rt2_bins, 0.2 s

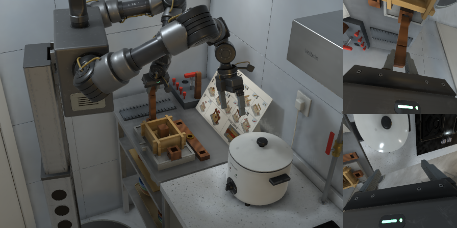R 547 -266 409, 11 -31 -94, 23 -92 33, 110. L 336 199 239, -10 49 -86, -98 -21 0, 26. Base. Camera 37 -1546 1316, 18 81 -56, 98 -22 0

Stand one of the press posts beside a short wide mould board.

0 128 128 128 128 128 128 0 128 128 125 128 128 128 222 128 128 128
